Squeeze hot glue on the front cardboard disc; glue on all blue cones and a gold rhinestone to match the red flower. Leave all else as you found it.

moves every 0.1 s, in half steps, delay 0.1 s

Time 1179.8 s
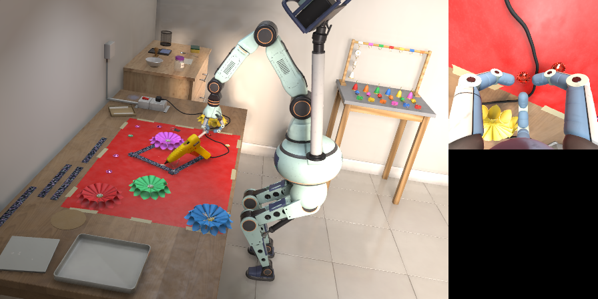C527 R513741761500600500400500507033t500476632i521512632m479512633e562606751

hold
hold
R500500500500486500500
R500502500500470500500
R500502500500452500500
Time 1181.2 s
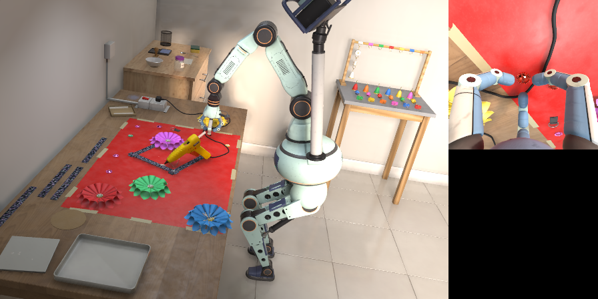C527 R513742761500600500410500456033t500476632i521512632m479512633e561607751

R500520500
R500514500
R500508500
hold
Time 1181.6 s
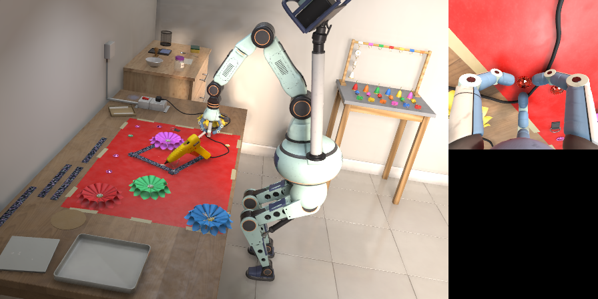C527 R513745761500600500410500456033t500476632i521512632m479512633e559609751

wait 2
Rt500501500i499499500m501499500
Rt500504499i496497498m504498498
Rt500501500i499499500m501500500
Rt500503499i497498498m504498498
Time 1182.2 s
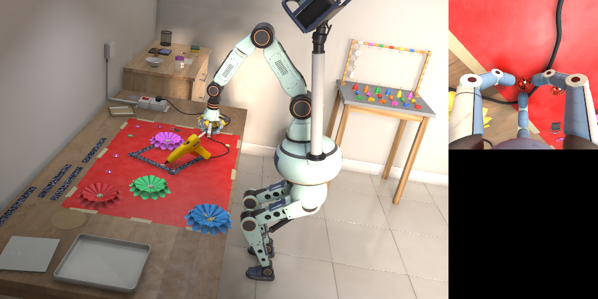C527 R513745761500600500410500456028t500478632i519511632m481511632e559609751

Rt500499500i500500501m500500501
Rt500502499i497499499m503498499
Rt500501501i499500501m501499501
Rt500501500i498499499m502499499
Rt500499501i501500501m499501501
Rt500501499i498499499m502499499
Rt500499501i501501501m499501501
Rt500502499i498499499m502499499
Rt500504499i496497498m505497498
R496500499t500501501i501500501m500500501
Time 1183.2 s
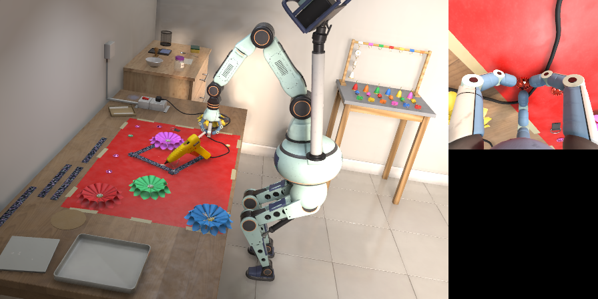C527 R513745761500600500410500456023t500480632i516510631m483510632e559609751

R493500497
R489500496t500499501m498501502
R490500494m498501501
R488500493
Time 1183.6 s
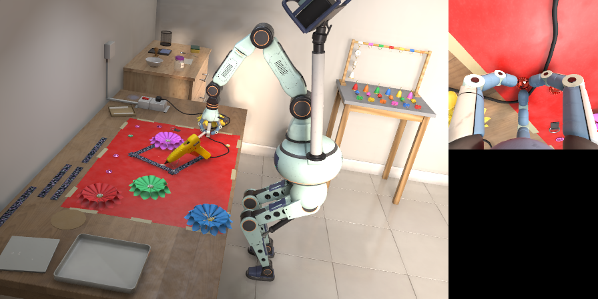C527 R511745761500600500410500456023t500480633i517510632m484509632e558609751

R489500496
R491500496
hold
Rm499501500
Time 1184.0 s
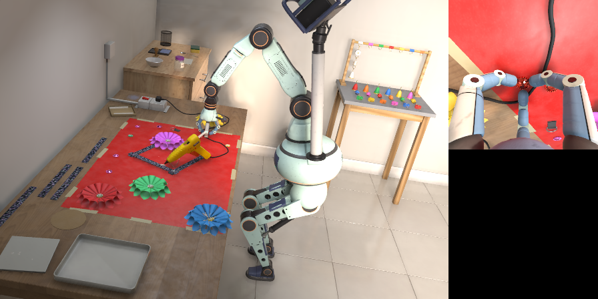C527 R509745760500600500410500456024t500480633i517510632m483510633e557610751

Rm499500500
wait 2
Rt500496500i505503501m496502500
Ri506504501
Rt500496500
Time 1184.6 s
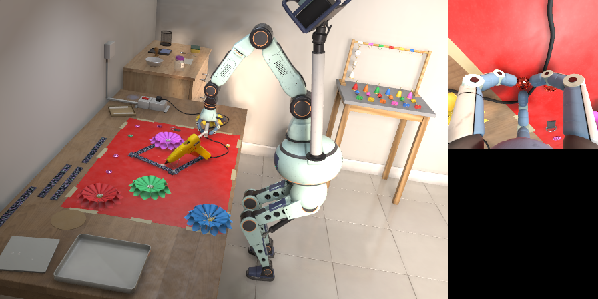C527 R509745760500600500410500456029t500477633i520511633m480511632e557610751

Ri505503500m498502500
hold
hold
Ri501500500m499501501
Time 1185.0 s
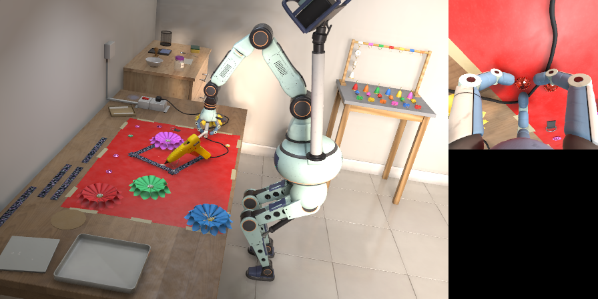C527 R509745760500600500410500456035t500475633i524514632m479512632e557610751

hold
R500496500i500499501
R500492500i499499501m499500501
R500486500i498499500
R500482500m500499500
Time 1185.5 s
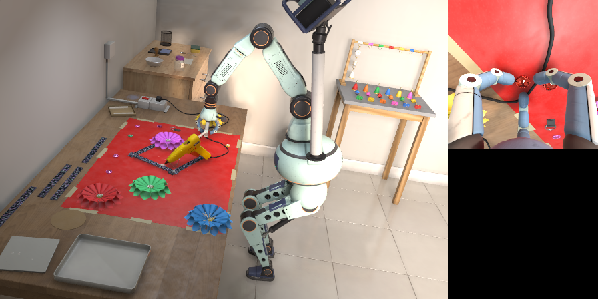C527 R509743760500600500410500456035t500475633i523513633m478513633e558609750

R500484500
hold
hold
hold
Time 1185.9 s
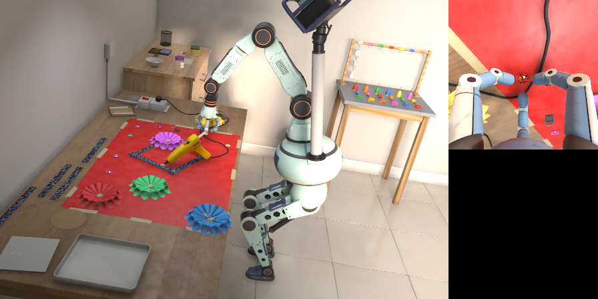C527 R509741760500600500410500456034t500475633i522513633m478512633e560608750

R500492500
R500476500
R500442500500498500500
R503418499501496498500
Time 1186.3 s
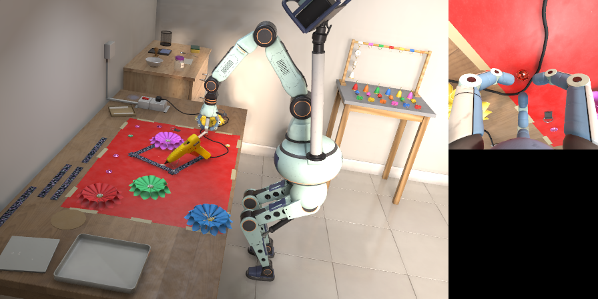C527 R509735760500600500411500455034t500475633i522513633m478512633e564605749

R503442499501496498500
R500482500500498500500
hold
hold
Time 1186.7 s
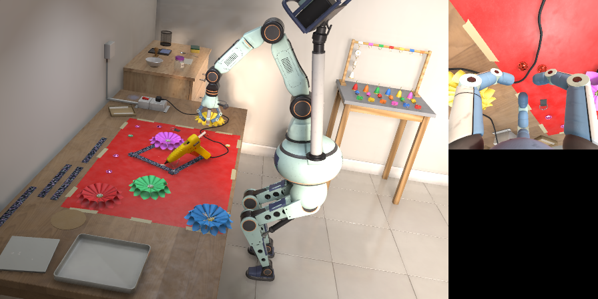C527 R509728759500600500411500454034t500475633i522513633m478512633e569602748

R519448486500482500500t500494500i505503500m495503500
R536398469500462500500t500490505i515509512m485509512
R554386457500452500500t500478513i524514514m476514514
R562398452501452498500t500467513i527516511m472516511
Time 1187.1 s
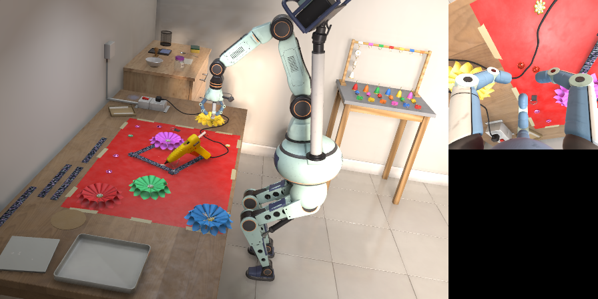C527 R516711754500600500424500435060t500465638i535520642m466519643e584594745

R556414456501460498500t500462508i529517504m470517504
R545434464500472500500t500470502i524513501m476514500
R528460479499484497500t500482499
R513480490499492497500
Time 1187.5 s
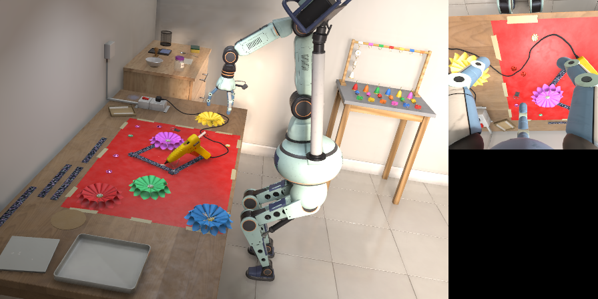C527 R526696746500600500440500420133t500426647i565537647m435537647e601589743

R503494497t500496500
hold
Rt500499500
Rt500501500
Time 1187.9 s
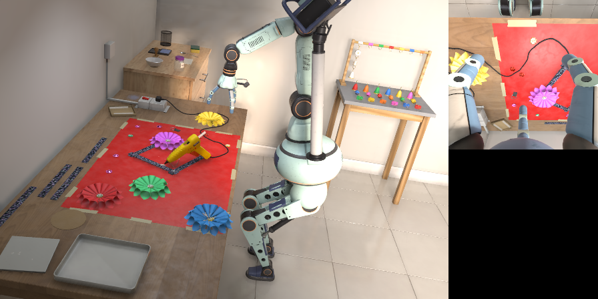C527 R526695746500600500441500419139t500422647i567538647m433538646e602589743

hold
hold
hold
hold
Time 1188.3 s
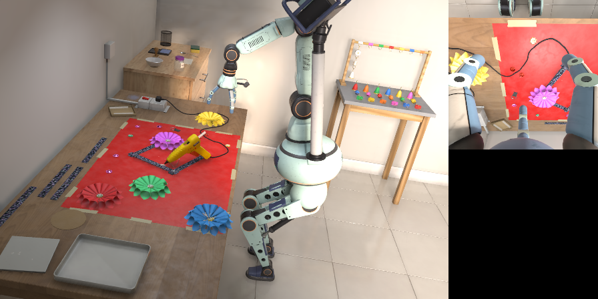C527 R526695746500600500441500419138t500423647i567538647m433538646e602589743

hold
hold
hold
hold
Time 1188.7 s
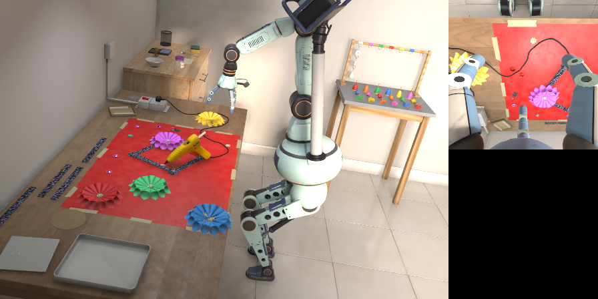C527 R526695746500600500441500419138t500423647i567538647m433538646e602589743

done
